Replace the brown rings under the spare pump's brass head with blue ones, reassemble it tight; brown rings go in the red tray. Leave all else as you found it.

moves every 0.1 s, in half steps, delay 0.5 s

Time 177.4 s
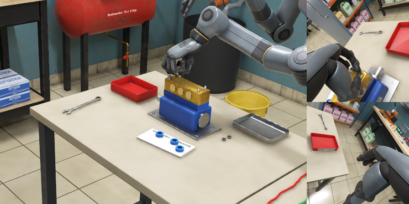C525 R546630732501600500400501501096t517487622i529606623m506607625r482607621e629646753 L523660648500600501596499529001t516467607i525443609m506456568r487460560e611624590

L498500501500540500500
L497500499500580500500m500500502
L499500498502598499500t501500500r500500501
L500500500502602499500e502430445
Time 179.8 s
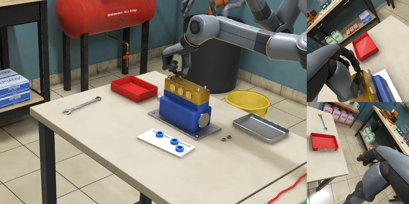C525 R546630732501600500400501501096t517487622i529606623m506607625r482607621e630646753 L522660648501600500583499444001t516467608i525442609m506456568r487460560e612609577

L500502500498516501500t500503500i500497500
L499502498500564500500t500504500i500496500e515464451
L497500499500592500500t500505500i500496500
L498498501500602500500t501502500i500497500m500500502r500500502
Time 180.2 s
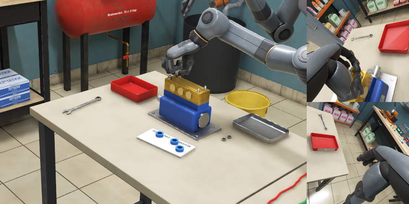C525 R546630732501600500400501501096t517487622i529606623m506607625r482607621e630646753 L523660647501600500600499506001t516467608i525442609m506456566r487459558e612623587

L497498502502602499500m500500504r500500504
L497498502503600501500t501499500m500500505r500500505
L497498502503596501500t501495500i499505500m500500505r500500505
L498498501502596499500r500500504
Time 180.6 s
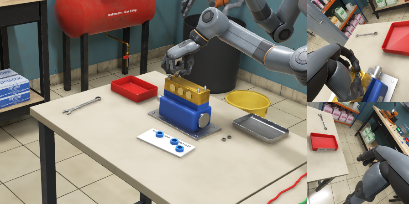C525 R546630732501600500400501501096t517487622i529606623m506607625r482607621e630646753 L523660648501600500600499509006t515470607i525439609m506456568r487460559e613622586

L498498504502598499500
L499498505503600501500i499505500
L501496506503584501500t500498500i500499500
L500496504502546499500t501497498i500505497m500500499r500500499
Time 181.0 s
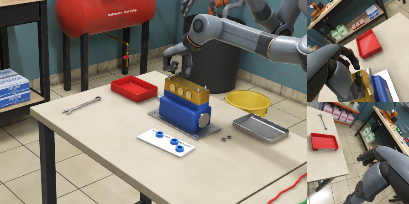C525 R546630732500600500400500501096t517487622i529606623m506607625r482607621e630646753 L523660648501600499579499439009t516472607i525437609m506456571r487460563e611608577

L500498500502496499500t502490494i499511493m500500497r500500497
L502500499500442500500t503484491i499516490
L502500496497410499500t502487493i499512493m500500497r500500497
L502500496500402500500t503485492i499513491m500500497r500500497e558518465
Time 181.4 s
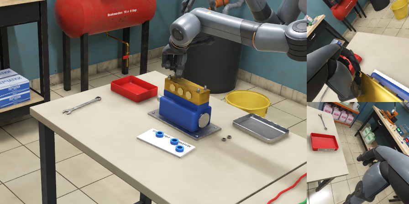C525 R546630732500600500400500501096t517487622i529606623m506607625r482607621e630646753 L522660648500600499519499402002t517468608i525441609m506456575r487460567e600602581

L503500498502402499500t504484492i499514491m500500497r500500497e558544484
L503500498500400500500t504482491i499517490m500500497r500500497
L504500500501400502500m500500497r500500497
L504500500501398502500
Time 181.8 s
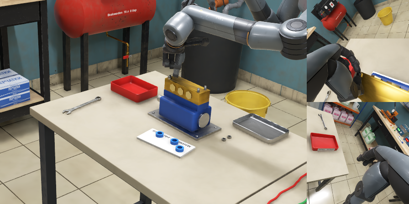C525 R546630732501600500400501501096t517487622i529606623m506607625r482607621e630646753 L522660649500600499518499402001t517467607i525443608m506456572r487460565e600602581

L504502500500398500500t503489495i499511494
L505502501498398501500t501498499i500502499m500500501r500500501
L504502502498412501500t500501500i500499500m500500502r500500502
L502502503498450501500t500502500i500498500
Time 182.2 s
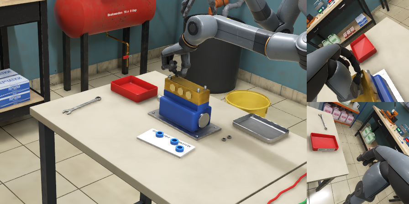C525 R546630732501600500400501501096t517487622i529606623m506607625r482607621e630646753 L522660648501600499579499439000t516466607i525443608m506456569r487460561e611609577

Lt500503500i500497500
Lt500503500i500497500
Lt501504500i501495500m500500502r500500502
Lm500500504r500500504
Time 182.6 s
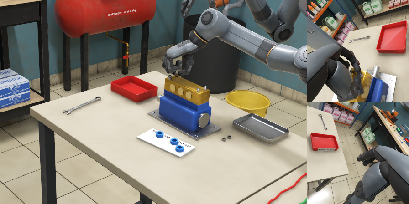C525 R546630732501600500400501501096t517487622i529606623m506607625r482607621e630646753 L523660647500600501600499510000t516467608i525444609m506456567r487460559e613622586

Lt501501500i500497500m500500505r500500504
L501500502500512500500r500500503
L498506501500544500500i500499500m500500502r500500502
L497508499500572500500m500500501
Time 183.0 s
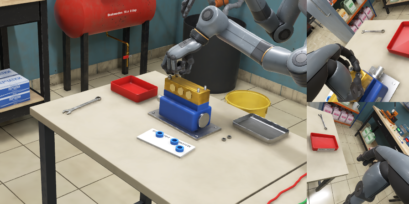C525 R546630732501600500400501501096t517487622i529606623m506607625r482607621e630646753 L523660648500600500595500531004t516469607i525441609m506456569r487460561e611626591

L497504499502582499500m500500501r500500501
L498500501502584499500
L498498501503584501500
L498498501503572501500t500496500i499504500
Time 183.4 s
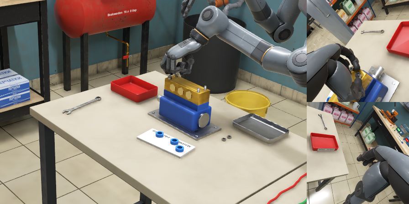C525 R546630732501600500400501501096t517487622i529606623m506607625r482607621e630646753 L523660648500600500596500528008t517471607i525437609m506456573r487460565e611625591

L498498501501540502500i499505500e488466484
Lt500499500
Lt501502500i500505500
Li500505500
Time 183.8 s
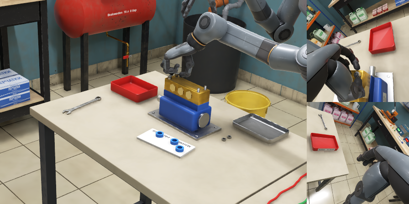C525 R547630732500600500400501501096t517487622i529606623m506607625r482607621e630646753 L523661648501600499596499471008t517471607i525436609m506456575r487460566e614617581

Li500503500
Lt500497499i500501499
Lt500494498i500502497m500500497r500500497
Lt500495499i500502498
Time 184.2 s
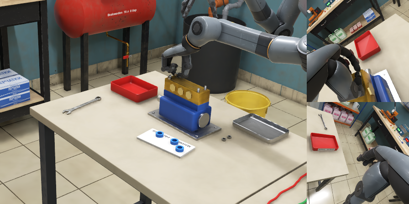C525 R546630732501600500400501501096t517487622i529606623m506607625r482607621e629646753 L522661648500600500581500441004t517469608i525441609m506456575r487460567e612609577

Lt501496499i500503499m500500497r500500497
Lt501496499m500500497r500500497
Li500504499m500500497r500500497
Lt501495498m500500497r500500497
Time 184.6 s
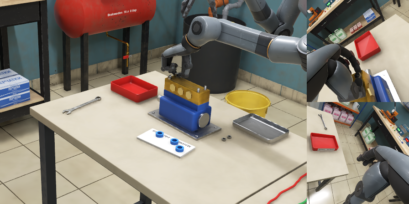C525 R546630732501600500400501501096t517487622i529606623m506607625r482607621e629646753 L522661648500600500581500441005t517471608i525444609m506456575r487460567e612609577

L500498500i500504498m500500497r500500497
L500496500i500505498m500500497
L500494500m500500497r500499498
L500494500t501495499m500500497r500499498
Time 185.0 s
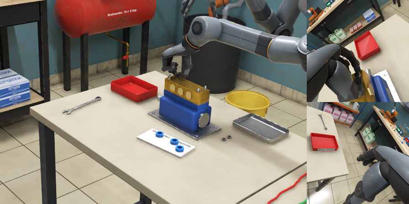C525 R546630732501600500400501501096t517487622i529606623m506607625r482607621e629646753 L522661648500600500581500442002t517469607i525444609m506456571r487460563e612609577

L500496500
L500496500m500499498r500499499
L500494500t501494498i500505497
L502492499r500499499
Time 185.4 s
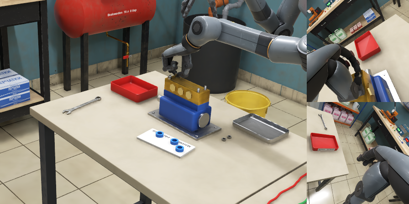C525 R546630732501600500400501501096t517487622i529606623m506607625r482607621e629646753 L522661648500600500581500442002t517469607i525444609m506456567r487460559e612609577

L502490499r500499499
L500488500
L501488502
L501490502t501494498i500506497
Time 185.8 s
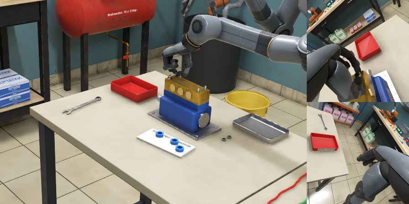C525 R546630732501600500400501501096t517487622i529606623m506607625r482607621e629646753 L522660648500600500581500442002t517469608i525445609m506456564r487459557e612609577

hold
hold
Lt502493498
hold
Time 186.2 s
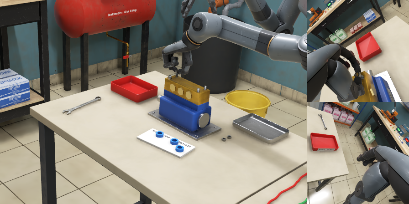C525 R546630732501600500400501501096t517487622i529606623m506607625r482607621e629646753 L522658648500600500581500442002t517468608i525445609m506455563r486457556e611608576

L505496492t502493497
L517486478
L533480454
L555484425
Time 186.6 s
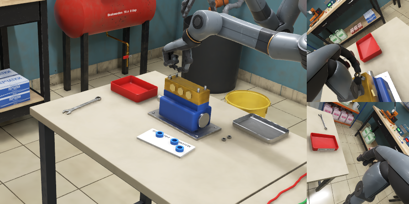C525 R546630732501600500400501501096t517487622i529606623m506607625r482607621e629646753 L522656648500600500581500442002t517468607i525445609m506455563r486457556e611608576

L572492403501502497500
L576496398
L575506399
L571526405
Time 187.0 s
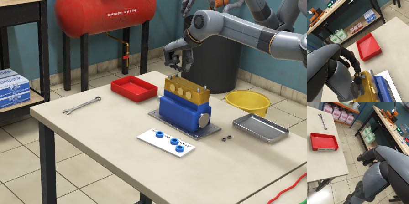C525 R546630732501600500400501501096t517487622i529606623m506607625r482607621e629646753 L524655646500600500581500442002t517468607i525445609m506455563r486457556e613606574

L565552414500502500500
L552580431
L538602447
L527616460
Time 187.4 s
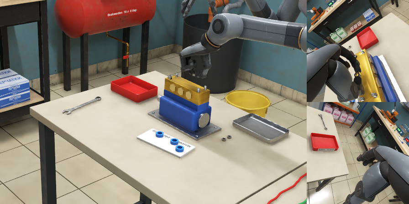C525 R546630732501600500400501501096t517487622i529606623m506607625r482607621e629646753 L538653627500600500581500441001t517468607i525445609m506455563r486457556e631591563

L520614471
L513596483
L508572493
L502548499
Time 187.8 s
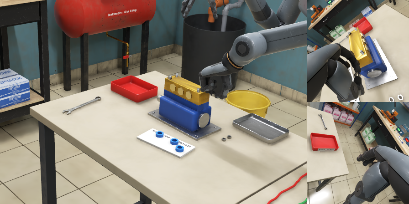C525 R547630732501600500400501501096t517487622i529606623m506607625r482607621e629646753 L551663609499600500580501440001t517468607i525445609m506455563r486457556e642575560

L500528500
L500512500
hold
hold
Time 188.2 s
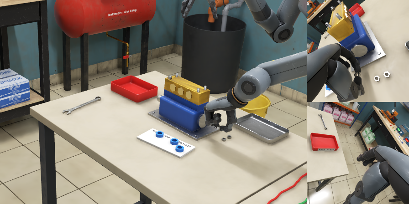C525 R546630732501600500400501501096t517487622i529606623m506607625r482607621e629646753 L556687602500600500580500440001t517468607i525445609m506455563r486457556e645590561

Li499507496
L500500500
L500504500
L500508500
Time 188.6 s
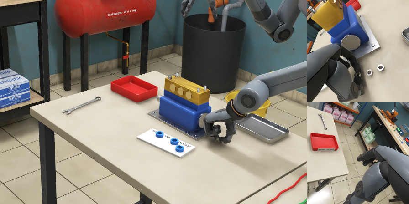C525 R546630732501600500400501501096t517487622i529606623m506607625r482607621e629646753 L556694602500600500580500440001t517468607i525445609m506455563r486457556e644596562

L500510500
L500510500
L500510500
L500510500
L500500500
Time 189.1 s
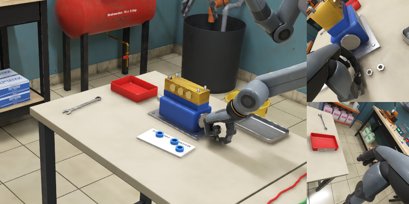C525 R546630732501600500400501501096t517487622i529606623m506607625r482607621e629646753 L556695601500600500580500440001t517468607i525445609m506455563r486457556e644597562

L502498499
hold
hold
hold
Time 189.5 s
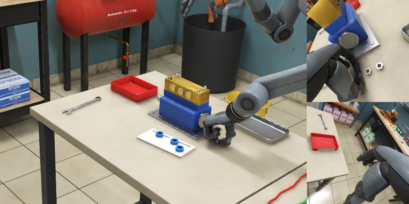C525 R547630732501600500400501501096t517487622i529606623m506607625r482607621e629646753 L556697602500600500580500440001t517468607i525445608m506455563r486457556e644598563

hold
Lt501495498i499505497
Lt501498499i500502499
Lt500501500i500499500
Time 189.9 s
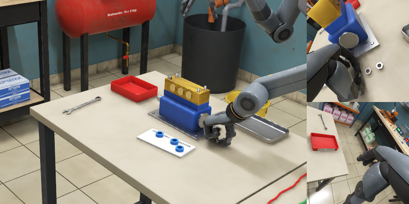C525 R546630732501600500400501501096t517487622i529606623m506607625r482607621e629646753 L556697601500600500580500440002t517468607i525445609m506455563r486457556e644598563

Lt500501500i500499500
Lt500502500i500498500
Lt500503500i500498500
Lt500506500i500493500m500500502r500501502
Lt501504500i501493500m500501506r500501505
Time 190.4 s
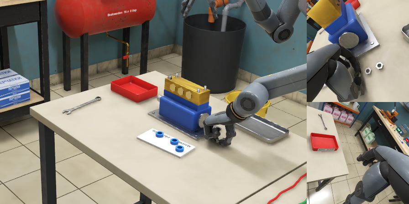C525 R546630732501600500400501501096t517487622i529606623m506607625r482607621e629646753 L556697601500600500580500440002t517469607i525445609m506455563r486457556e644598563

Lt501500500m500502507r500503506
Lt500497500m500501507r500502506
Lm500500506r500501505
Lr500500504
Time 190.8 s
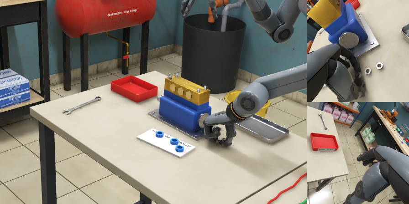C525 R546630732501600500400501501096t517487622i529606623m506607625r482607621e629646753 L556697601500600500580500440007t517472607i525442609m506455563r486457556e644598563

hold
hold
L500474500r500500501
L498444501500502500500
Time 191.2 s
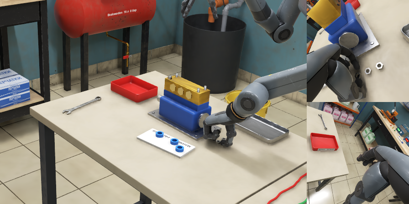C525 R546630732501600500400501501096t517487622i529606623m506607625r482607621e629646753 L556697601500600500580500440010t517473607i526436609m506457571r487460563e644598563

L494416509500504500500
L488398514500508500500
L482390520500512500500
L476394526501516497500
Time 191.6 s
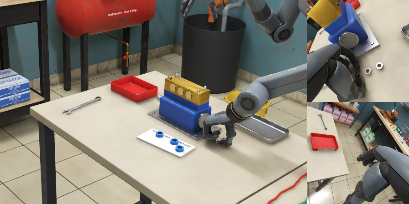C525 R546630732501600500400501501096t517487622i529606623m506607625r482607621e629646753 L556696601500600500580500440009t517472607i526436609m506457574r487460566e644598563

L465402535501522497500
L453414547500528500500
L438442561500536500500
L427470572502544499500
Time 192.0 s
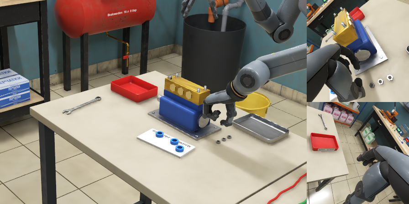C525 R547630732501600500400501501096t517487622i529606623m506607625r482607621e629646753 L554677603499600500577500437009t517472607i526436609m506457574r487460567e643584560

L422490580502548499500
L420498584500548500500
L420500584500548500500
L425500580501546502500
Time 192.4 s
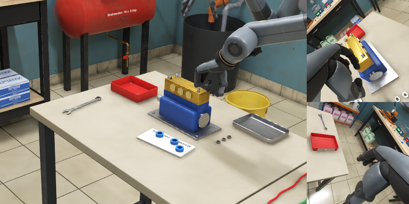C525 R547630732500600500400500501096t517487622i529606623m506607625r482607621e629646753 L546657612500600499565500424009t517472607i526435609m506457574r487460567e638575560

L437502570499540503500
L452506552499530503500
L473512525500516500500
L492518507500506500500
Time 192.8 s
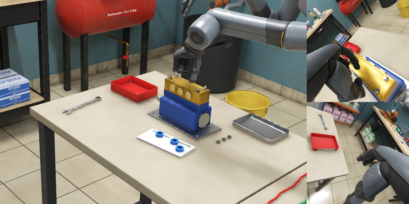C525 R546630732501600500400501501096t517487622i529606623m506607625r482607621e629646753 L529655629501600500534500406009t517472607i526435609m506457574r487460567e618596568

L502514499
hold
hold
hold
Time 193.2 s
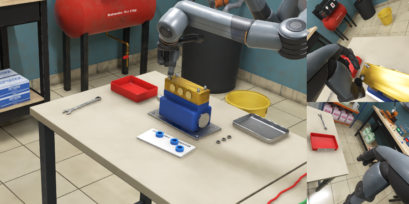C525 R546630732501600500400501501096t517487622i529606623m506607625r482607621e630646753 L517656643500600500508500400009t517472607i526435609m506457574r487460567e598603584

L499508498
L499514498500502500500
L500516500i500501500
L500512500t500498500i500503500
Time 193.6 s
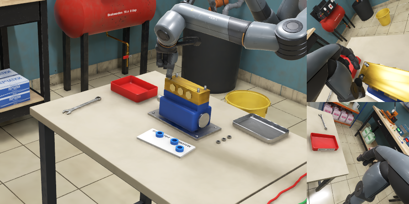C525 R547630732501600500400501501096t517487622i529606623m506607625r482607621e629646753 L516658643500600500506500400009t517472607i526435609m506457574r487460567e596604586

L501508502500498500500t500496500i499505500
L501502502500496500500i499505500
Lt500497500i499505500
Lt500503500i499505500
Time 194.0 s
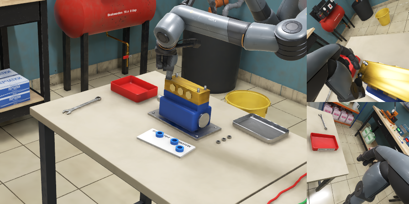C525 R546630732501600500400501501096t517487622i529606623m506607625r482607621e629646753 L516660643501600500506500400009t517472607i526435609m506457574r487460567e596604586

Li499505500
L500500500500494500500t501499499i500502498
L501500497500466500500t502490496i500508494m500500498r500500498
L500500496498434501500t502483493i499513491m500500497r500500497
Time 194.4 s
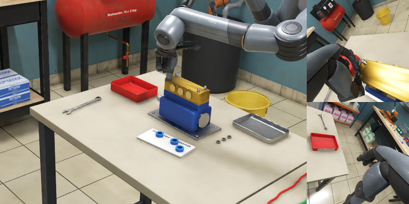C525 R546630732501600500400501501096t517487622i529606623m506607625r482607621e629646753 L516661643501600500507500400004t517469607i525441609m506457574r487460567e596605587

L501500495498420501500t502484493i499514491
L502500496500418500500t503483492i499516490m500500497r500500497
L502500496500418500500i499516489m500500497r500500497
L503500498500418500500m500500497r500500497
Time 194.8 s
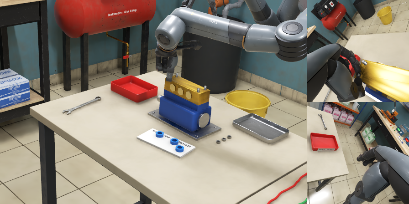C525 R546630732501600500400501501096t517487622i529606623m506607625r482607621e629646753 L516662644501600500512500401003t517470607i525444608m506456574r487460567e597605586

L503500498501418502500m500500497r500500497
L504500500501416502500t502487494i499513492
L504500500500418500500t501495498i500505497m500500501r500500501
L505500501500424500500t500501500i500499500
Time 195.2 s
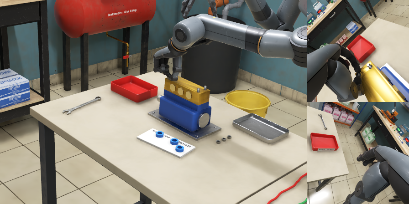C525 R546630732501600500400501501096t517487622i529606623m506607625r482607621e629646753 L516661643501600499565499424002t516468607i525444609m506456571r487460563e606606579

L504500502498452501500t500502500
L502500503498480501500t500503500i500498500
Lt500503500i500497500
Lt501504500i501495500
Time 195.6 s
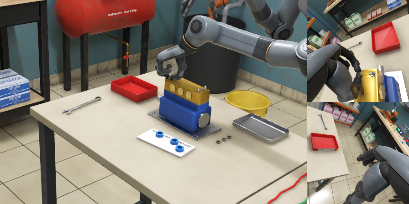C525 R546630732501600500400501501096t517487622i529606623m506607625r482607621e629646753 L517661642500600500597500476001t516468608i525443609m506456567r487460560e612613579

Lt501502500i501495500m500500503r500500503
Lt501500500m500500504r500500504
L502500499499504498500m500500504r500500504
L502498499500522500500m500500503
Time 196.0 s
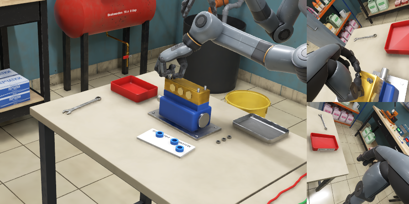C525 R546630732501600500400501501096t517487622i529606623m506607625r482607621e629646753 L517661642499600500600500505004t516470607i525442609m506456569r487460562e612620585

L499498498502546499500
L497500499502572499500r500500501
L498498501500592500500
L498498501500598500500
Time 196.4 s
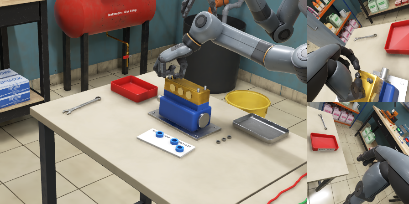C525 R546630732501600500400501501096t517487622i529606623m506607625r482607621e629646753 L517661642500600500600500505009t517472607i525437609m506457572r487460565e612620585

L497500502502594499500t500499500i500502500
L497498502502592499500t500495500i499505500
L499498503502594499500
L500498504503598501500i499505500
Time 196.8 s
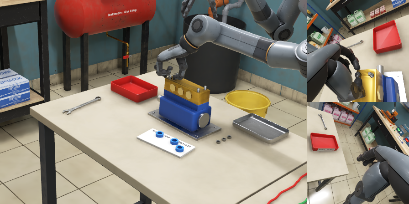C525 R547630732501600500400501501096t517487622i529606623m506607625r482607621e629646753 L517661642501600500593499464009t517472607i525436609m506457574r487460566e612615580

L500498504503600501500t500498500i500500499
L500498504502574499500t500498500i500499500
L499498503501532497500t500502500i500502499
L500500500499478498500t501498498i500505498m500500499r500500499
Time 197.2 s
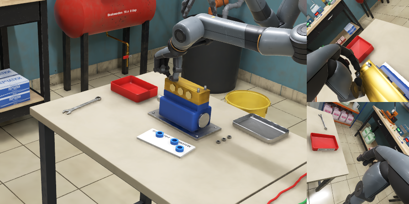C525 R546630732500600500400500501096t517487622i529606623m506607625r482607621e629646753 L516661642500600498548499413005t517469607i525439609m506457574r487460567e605604578

L502500496499430498500m500500498r500500498
L504500495498404501500i500504499
L502500496498400501500m500500498r500499498
L503502498500402500500t500497500i499505498m500500498r500499498e557524470
